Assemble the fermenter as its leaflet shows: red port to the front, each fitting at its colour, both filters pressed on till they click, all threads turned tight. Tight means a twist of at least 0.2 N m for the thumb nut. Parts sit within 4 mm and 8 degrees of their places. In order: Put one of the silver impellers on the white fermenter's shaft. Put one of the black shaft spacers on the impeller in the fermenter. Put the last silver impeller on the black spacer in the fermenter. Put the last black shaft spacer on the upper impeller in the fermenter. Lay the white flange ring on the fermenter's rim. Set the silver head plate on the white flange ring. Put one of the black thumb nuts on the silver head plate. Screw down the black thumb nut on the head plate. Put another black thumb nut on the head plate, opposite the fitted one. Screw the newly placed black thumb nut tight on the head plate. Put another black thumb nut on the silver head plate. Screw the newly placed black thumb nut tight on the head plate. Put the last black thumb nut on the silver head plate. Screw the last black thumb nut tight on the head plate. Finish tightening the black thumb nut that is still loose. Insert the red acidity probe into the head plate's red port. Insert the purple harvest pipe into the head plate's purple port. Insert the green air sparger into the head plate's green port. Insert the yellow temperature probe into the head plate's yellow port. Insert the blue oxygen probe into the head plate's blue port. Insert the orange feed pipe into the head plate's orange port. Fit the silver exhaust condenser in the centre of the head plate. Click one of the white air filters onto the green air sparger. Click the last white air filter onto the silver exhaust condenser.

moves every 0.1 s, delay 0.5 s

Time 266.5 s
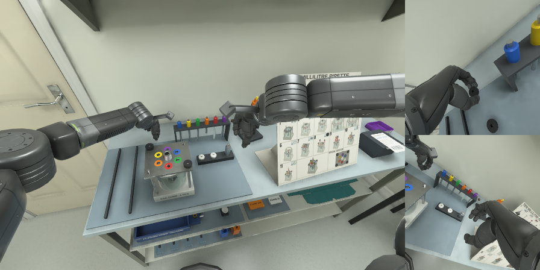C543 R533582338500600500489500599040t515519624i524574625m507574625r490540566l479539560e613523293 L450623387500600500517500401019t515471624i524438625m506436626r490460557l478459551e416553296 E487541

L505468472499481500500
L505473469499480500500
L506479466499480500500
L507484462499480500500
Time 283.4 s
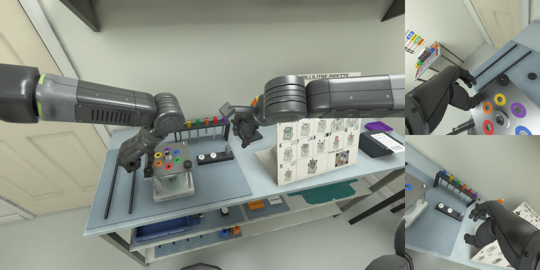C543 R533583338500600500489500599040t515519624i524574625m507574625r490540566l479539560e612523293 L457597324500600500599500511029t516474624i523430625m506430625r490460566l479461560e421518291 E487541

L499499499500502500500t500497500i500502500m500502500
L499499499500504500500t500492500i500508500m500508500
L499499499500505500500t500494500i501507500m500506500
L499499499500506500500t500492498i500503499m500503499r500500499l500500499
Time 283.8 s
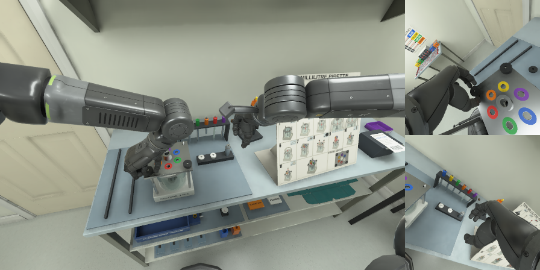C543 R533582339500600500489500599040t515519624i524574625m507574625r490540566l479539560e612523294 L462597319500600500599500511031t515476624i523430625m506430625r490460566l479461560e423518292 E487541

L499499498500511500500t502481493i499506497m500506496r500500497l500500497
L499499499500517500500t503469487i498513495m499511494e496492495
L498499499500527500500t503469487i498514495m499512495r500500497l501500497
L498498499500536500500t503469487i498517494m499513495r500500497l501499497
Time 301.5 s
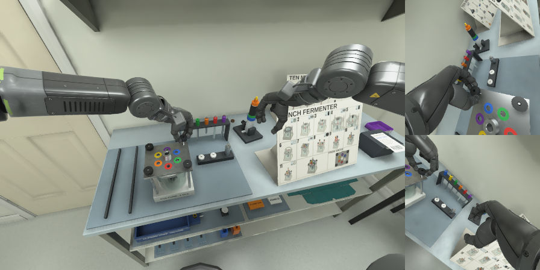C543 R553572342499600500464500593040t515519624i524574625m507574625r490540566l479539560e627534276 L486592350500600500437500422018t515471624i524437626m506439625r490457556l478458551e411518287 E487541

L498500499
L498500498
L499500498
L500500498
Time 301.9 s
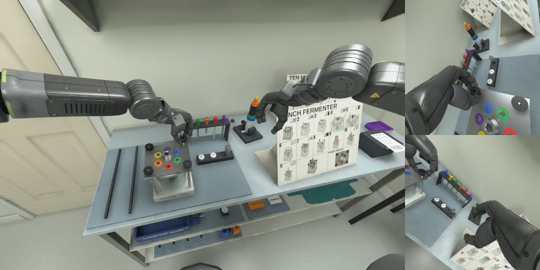C543 R553572342499600500464500593040t515519624i524574625m507574625r490540566l479539560e627534276 L486593350500600500437500422018t515471624i524437626m506439625r490457556l478458551e411519287 E487541

hold
hold
L500499499
L500500500
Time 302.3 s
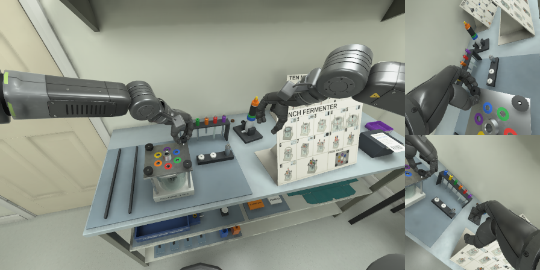C543 R552572342499600500464500593040t515519624i524574625m507574625r490540566l479539560e627534276 L486594350500600500437500422018t515471624i524437626m506439625r490457556l478458551e411519287 E487541

L499501500
L499503499
L499504498
L499504498
hold
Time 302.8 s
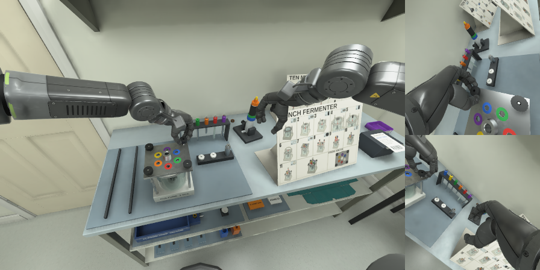C543 R552572342499600500464500593040t515519624i524574625m507574625r490540566l479539560e627534276 L486594350500600500437500422018t515471624i524437626m506439625r490457556l478458551e411519287 E487541

hold
Lt501493498i499505498m500503499
Lt500501500i500501500m500501500
Li500499500m500499500
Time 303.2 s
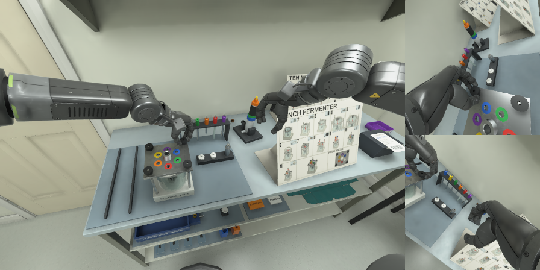C543 R553572342499600500464500593040t515519624i524574625m507574625r490540566l479539560e627534276 L486596350500600500437500422018t515471624i524437626m506439625r490457556l478458551e411520288 E487541

Lt500501500i500498500m500498500
Lt500501500i500497500m500497500
Lt500503500i500497500m500497500
Lt500507500i500492500m500491500r500501504l500501503
Lt500505500
Li499496500r500502507l501502506
Ll501501504
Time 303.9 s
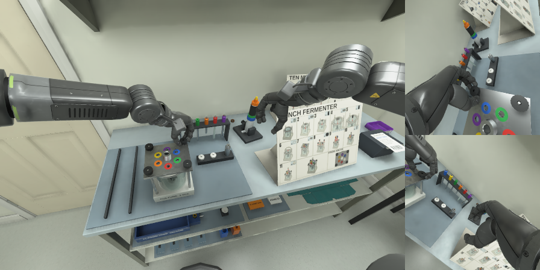C543 R553572342499600500464500593040t515519624i524574625m507574625r490540566l479539560e627534276 L486596350500600500437500422022t515473624i524435626m506437625r490457556l478458551e411520288 E487541

Lr500499503l500500503
Lr500500502l500500502
Lr500500502
hold
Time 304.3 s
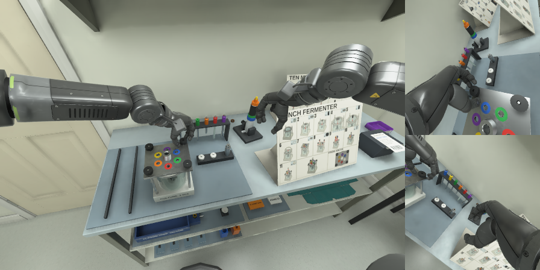C543 R552572342499600500464500593040t515519624i524574625m507574625r490540566l479539560e627534276 L486596350500600500437500422035t515478624i524428626m506429625r490458559l478459553e411520288 E487541

Ll501500501
R497499499501499500500t500503500i500498500m500497500 L499497499t500502500i500498500m500498500r500501501
R487498500t501503500i500499500m500498500 L495485497500499500500l501500501
R474498501500497500500t501508499i500496500m500496499r500500498l500501498 L489474493500498500500e491485488
R463501502500494500500t501500500i499500500m500499500r499500500l500501500 L474473485500497500500e479482479
R457505502500491500500t500505499i500497499m500496499r500500499l500500499 L460482478500495500500e469485472
R455509503500487500500t500498501i500499500m500500501r500500501l500500501 L459489478500490500500e473485472
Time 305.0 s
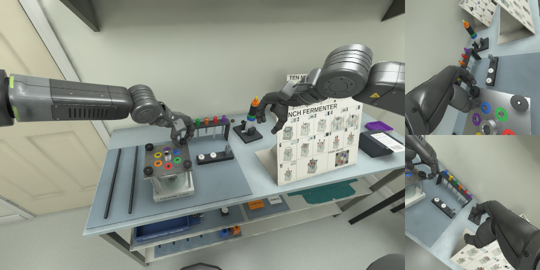C543 R552572342499600500464500593040t515519624i524574625m507574625r490540566l479539560e627534276 L486596350500600500437500422036t515479624i524428626m506428625r490459565l478461558e411520288 E487541

R454510503500484500500t500504500i500497500m500498500 L467493482500484500500
R453512504501484500500t500509499i500495500m500496499r500500498l500500498 L472494483499481500500
R451513504501485501500t500498500i500501500m500501500r500500501l501500500 L470494482499480500500e482493478
R449513504500485501500r500500501 L463494480500480500500e475501475
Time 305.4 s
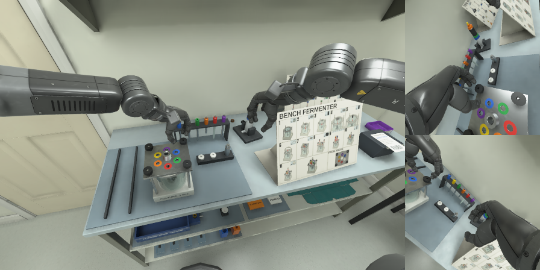C543 R544572343499600500460500591032t515524624i524572625m507571625r490540565l479539559e622530282 L481589348499600501439500421040t515481624i524426626m506426625r490460566l479461559e406515283 E487541

R448513503500484500500 L458493477500480500500
R451512503501483500500i500501500l500500501e464498526 L455493475500480500500e471506468
R455512502501483501500e466501522 L455493475500481500500e470511467
R458512503501487501500 L459494476500481501500e475511470
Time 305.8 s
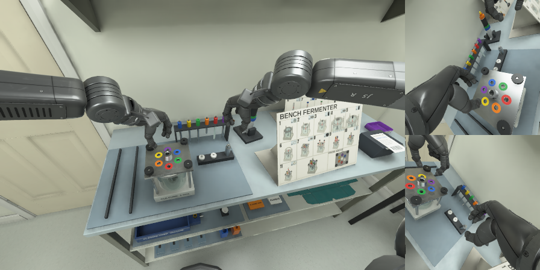C543 R526577346500600500442500582026t515527624i523569625m506569625r490540565l478539559e613525294 L468586340500600500456500410040t515481624i524426626m506426625r490460566l479461559e398509273 E487541

R460514503500491501500 L463495479499481501500e482507473
R465514503500495501500 L468496482499480501500e485507478
R473513502500497501500 L471497483499481500500e486512482
R485507501 L469496482500484500500
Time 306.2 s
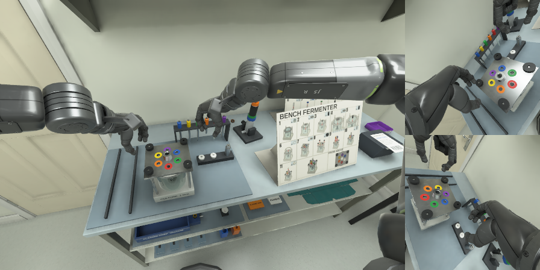C543 R506583348501600500426501567033t515523624i524571625m507571625r490540566l479539559e598523306 L452584332500600500482501402040t515481624i524426626m506426625r490460566l479461559e387510262 E487541

L465497479499488501500
R501499499 L466499480500493501500e483522469
L472502483500496501500e484526473
L483502490
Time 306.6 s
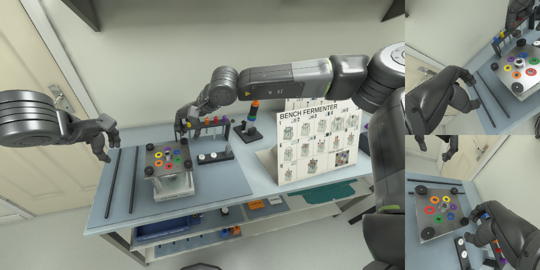C543 R490588349500600499417500556033t515523624i524571625m507571625r490540566l479539560e585525314 L436582324500600500509500400040t515481624i524426626m506426625r490460566l479461559e378514251 E487541

hold
L501499500
hold
hold
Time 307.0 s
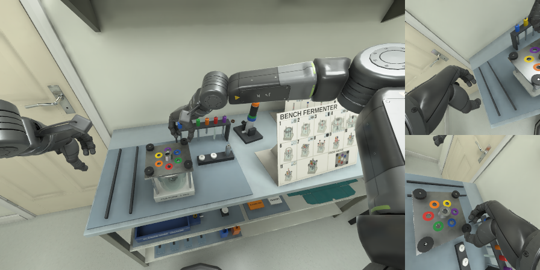C543 R486591350499600500416500555033t515523624i524571625m507571625r490540566l479539560e581526316 L423581317500600500527500404040t515481624i524426626m506426625r490460566l479461559e371521240 E487541

hold
hold
R502499499 L502499499
hold
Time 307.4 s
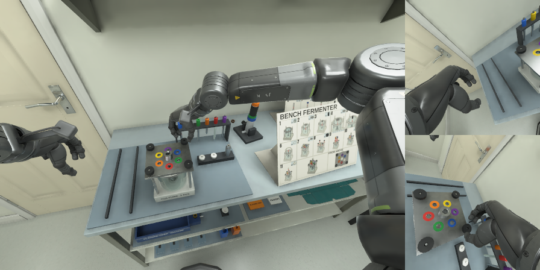C543 R486591350499600500416500555033t515523624i524571625m507571625r490540566l479539560e581526316 L418582315500600500528500404040t515481624i524426626m506426625r490460566l479461559e369526235 E487541

hold
R502498499
hold
hold
R501505499
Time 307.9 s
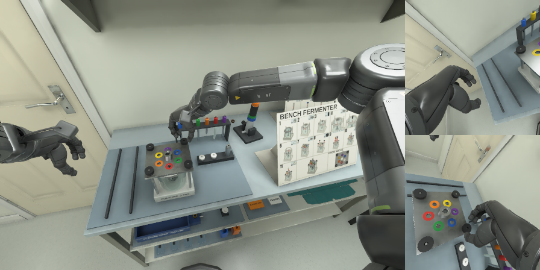C543 R486591350499600500416500555033t515523624i524571625m507571625r490540566l479539560e581526316 L418582315500600500528500404040t515481624i524426626m506426625r490460566l479461559e369526236 E487541

R501510499
R502513499500500499500
R502511500
R501507499
R501502499
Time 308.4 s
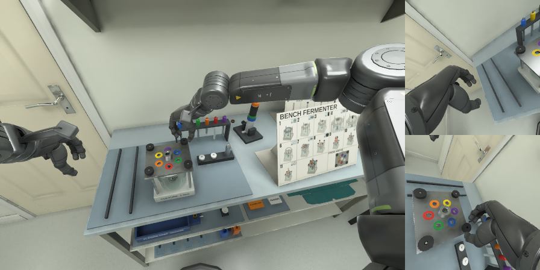C543 R487591350499600500416500555033t515523624i524571625m507571625r490540566l479539560e582526316 L418582315499600500528500404040t515481624i524426626m506426625r490460566l479461559e369526236 E487541

hold
hold
R501499499500502500500t500505500i500496500m500494500
R501499500500505500500t500511500i500490500m500489500
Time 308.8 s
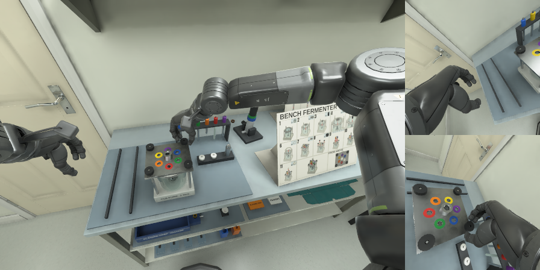C543 R487595350500600500416500555033t515523624i524571625m507571625r490540566l479539560e581528317 L418582315499600500528500404040t515481624i524426626m506426625r490460566l479461559e369526236 E487541

R501499500501510501500t500503500i500499500m500499499
R501498499501516500500t500508498i500497499m500497498r500500498l500500498
R501499499500529500500t501512496i499497498m499495497r500500497e489496502
R500499499500540500500t501515496i499493498m499493498l501500497
R500498500500549500500t502512497i499494499r500500497l501501497
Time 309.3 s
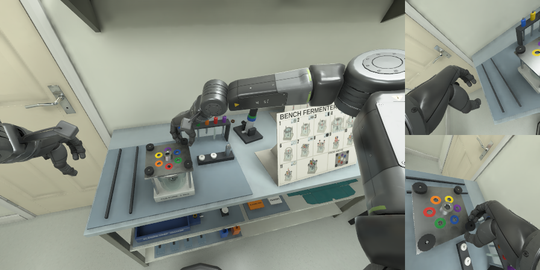C543 R487596350500600500417500556032t515523624i524570625m507570625r490540566l479539560e581528317 L418582315499600500528500404040t515481624i524426626m506426625r490460566l479461559e369526236 E487541

R500498500501553500500t502512497i499494499r500500497
R500498500501556500500t503513497i499494499r500500497l500500498
R500498500501556500500t503514496i499493498r500500497l500500498
R501498500500557500500m500495499l500500498e447499501
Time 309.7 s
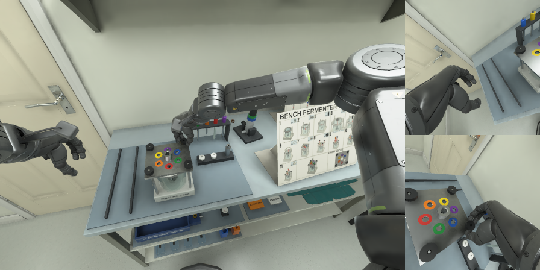C543 R487596350500600499438500578020t515530623i524566624m506564624r490540564l479539558e577526317 L418582315499600500528500404040t515481624i524426626m506426625r490460566l479461559e369526236 E487541

R501499501500556500500r500501497l500501498
R501499501500556499500
R501499500500556499500
R502499500500542499500i499495499r500501498l500501498
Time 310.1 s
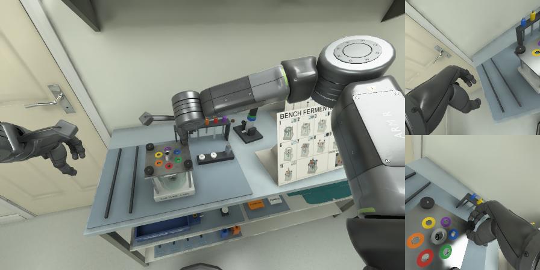C543 R487596350500600500495500600019t514530624i524565625m506563624r490540561l479540555e565524319 L418582315499600500528500404040t515481624i524426626m506426625r490460566l479461559e369526236 E487541

hold
R502498500499505500500
Rt505514496r499502499
hold
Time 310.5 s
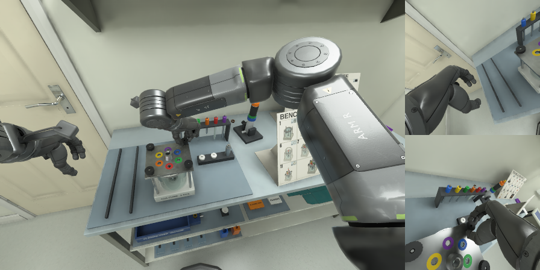C543 R487596350499600500566500575019t514530624i524564625m506563625r490541558l479541553e546525320 L419582315500600500528501404040t515481624i524426626m506426625r490460566l479461559e369526236 E487541

Rt503510498i499496499m500497499r500501500
R502499501500498500500t500502500i500499500m500499500r501499500
R502499501500494500500t499499500i500501500m500501500
R502499500500488501500t499499500i500502500m500502500r500499500
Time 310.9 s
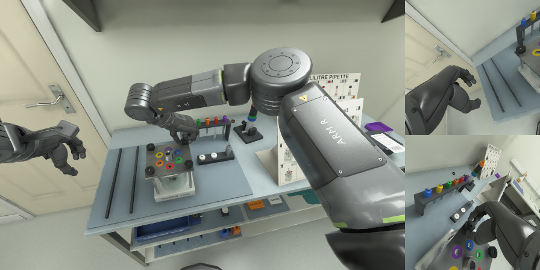C543 R487596350500600500588500547019t514530624i524564625m506563625r490542556l478542551e539528320 L419582315500600500528500404040t515481624i524426626m506426625r490460566l479461559e370526236 E487541

R501499500500479501500t500499500i500503500m500503500
R501499500500465500500t500499499i500503500m500503500
R502499499500453500500t500498499m500503500
R502499499499448500500
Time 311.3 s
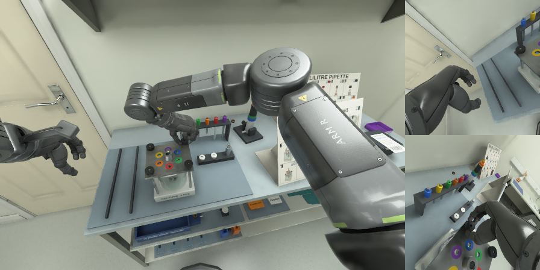C543 R487596350500600500588500547020t514529624i524565625m506563625r490543556l478542551e538528320 L419582315500600500528500404040t515481624i524426626m506426625r490460566l479461559e369526236 E487541

R502499499499447500500t499499500
R501499499500446500500t500499500i500501500m500502500r500500503l501498502e547497498
R501500499500446500500r500499504l501498505
R501500498500446500500m501502500r500499507l500499504
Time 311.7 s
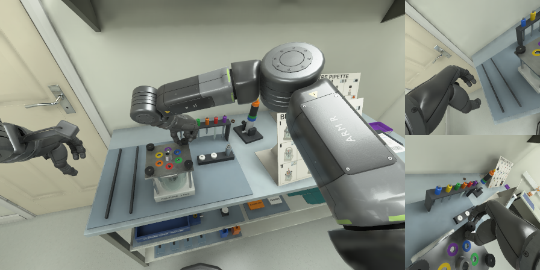C543 R487596350500600501571500570025t514526624i524567625m505566625r490542556l478542551e544526320 L419582315500600500528500404040t515481624i524426626m506426625r490460566l479461559e369526236 E487541

R502499499500447501500t501499500l500499503
R502499499500452501500t501500501r500499504e532505494
R502499500500458501500t501500501i500501500l500500502
R501498500500468501500r500500502l500500502e513503497
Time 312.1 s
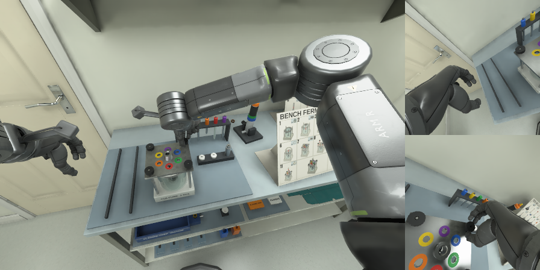C543 R487596350500600500507500600029t514525624i524568625m506568625r490542557l478541551e561523320 L419582315500600500528500404040t515481624i524426626m506426625r490460566l479461559e369526236 E487541

R500499500500483501500
Rr500500502l500500502
hold
Rl501500502
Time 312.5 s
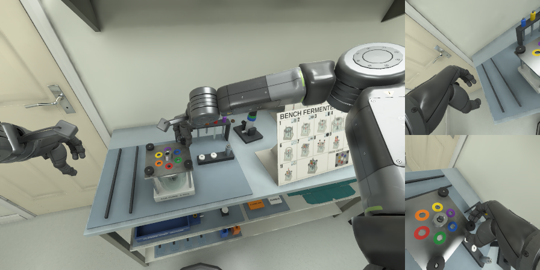C543 R487596350501600500440500580031t514524624i524569625m506570625r490540563l479539556e577526317 L418582315500600500528500404040t515481624i524426626m506426625r490460566l479461559e369526236 E487541

R500499499
R492499498
R483500498
R480500501
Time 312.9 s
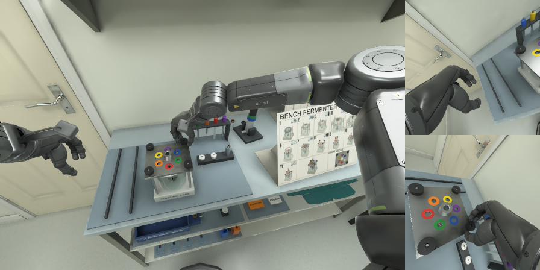C543 R487596350500600501419500559031t515524625i524570625m506570625r491540565l478539558e580527317 L418582315500600500528500404040t515481624i524426626m506426625r490460566l479461559e369526236 E487541

R483499505
R488498511t500507499
R493499515t498509498
R501499518t496510498 L501499500
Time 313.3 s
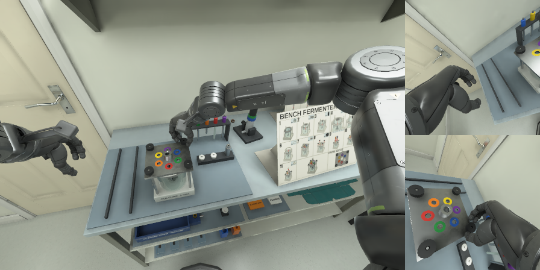C543 R483596350500600500420500560034t515521625i524570625m506570625r491540566l479539560e577527318 L418582315499600500528500404040t515481624i524426626m506426625r490460566l479461559e369526236 E487541

R510499516500500500500t494507498
R517499512t492503499
R520500504t493498500e513500497
R519501496t494494501e513497496
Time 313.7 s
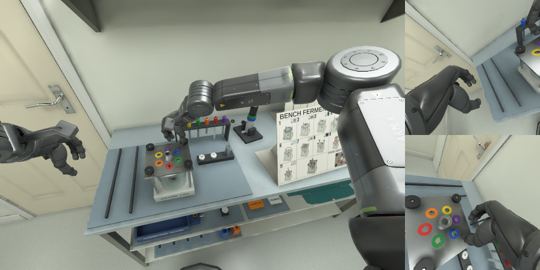C543 R478596352500600500420500560035t519520625i524570625m506570625r491540566l479539560e573527319 L418582315499600500528501404040t515481624i524426626m506426625r490460566l479461559e369526236 E487541

R515500489t497491502
R508500483t499490502
R502500482t502490502
R494500484t505492502
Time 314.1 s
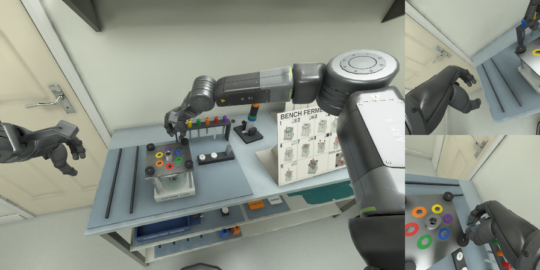C543 R481596357500600500420500560022t516533622i524570625m506570625r491540566l479539560e574529319 L419582315500600500528500404040t515481624i524426626m506426625r490460566l479461559e369526236 E487541

R488499488t507495502
R484499495t508499501
R484499502t508504500
R488499509t506508500
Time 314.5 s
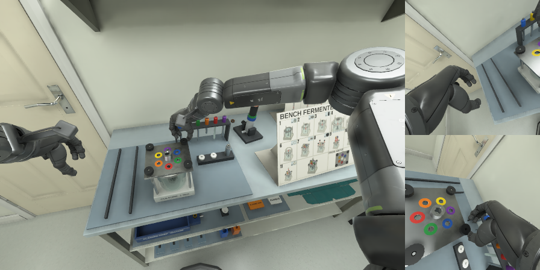C543 R485596353500600500420500560029t508526623i524570625m506570625r491540566l479539560e578527317 L418582315499600500528500404040t515481624i524426626m506426625r490460566l479461559e369526235 E487541

R493499515t503511499
R501499517t499512499
R509499516t495511499
R516499511t493507499
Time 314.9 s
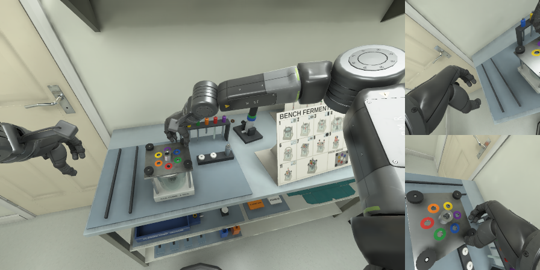C543 R481596350500600500420500560042t514514625i524570625m506570625r491540566l479539560e575527318 L418582315499600500528501404040t515481624i524426626m506426625r490460566l479461559e369526236 E487541

R520500505t491501500
R520501497t491496500
R517501490t492491501
R510500483t495487502e509494496
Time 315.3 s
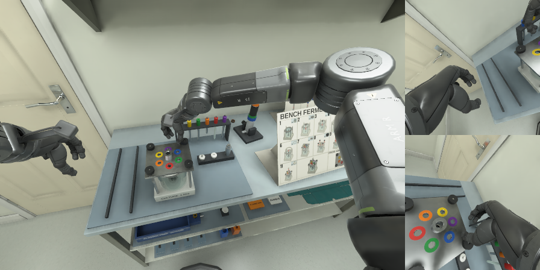C543 R478596355500600500420500560030t524525624i524570625m506570625r491540566l479539560e572528320 L419582315500600500528500404040t515481624i524426626m506426625r490460566l479461559e369526236 E487541

R502500481t499486502e504493497
R494500483t503488502
R488500488t507493502
R484499495t509497501
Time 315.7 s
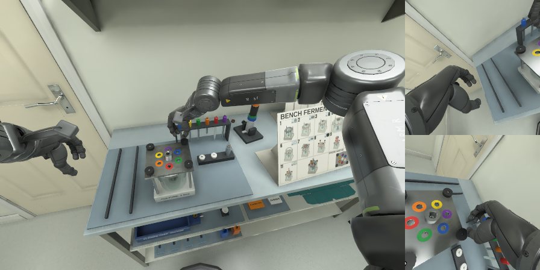C543 R484596356500600500420500560019t513536622i524570625m506570625r491540566l479539560e576529318 L419582315499600500528500404040t515481624i524426626m506426625r490460566l479461559e369526235 E487541

R484499502t509502501
R487499509t507507500
R493499515t504510499
R501499516t500513499
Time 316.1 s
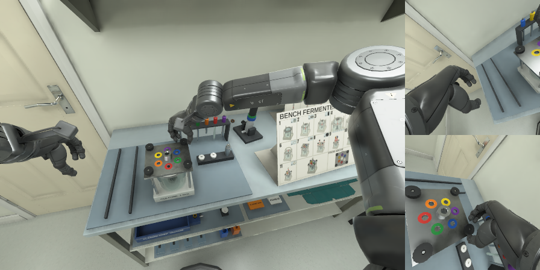C543 R484596351500600500420500560036t508519624i524570625m506570625r491540566l479539560e578527317 L418582315499600500528500404040t515481624i524426626m506426625r490460566l479461559e368526235 E487541

R509499516t496512498
R516499512t493509499
R520500506t491502500
R520501497t490497501
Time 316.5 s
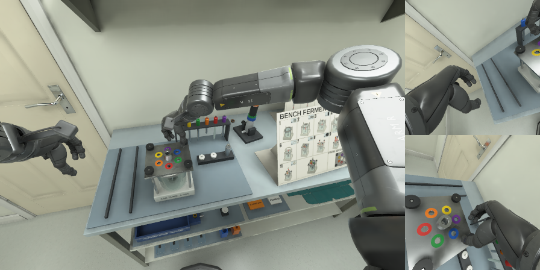C543 R478596352500600500420500560042t520513625i524570625m506570625r491540566l479539560e573527319 L418582315499600500528501404040t515481624i524426626m506426625r490460566l479461559e369526236 E487541

R517501489t491492501
R510501483t494488502
R503500481t499486503
R494500483t503487502e495495500
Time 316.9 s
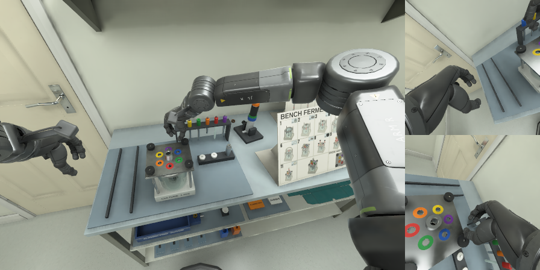C543 R481596357500600500420500560022t522533623i524570625m506570625r491540566l479539560e574529319 L419582315500600500528500404040t515481624i524426626m506426625r490460566l479461559e370526236 E487541

R488499487t507492502e490494501
R484499495t509497501
R484499503t508502501
R487499510t507506500
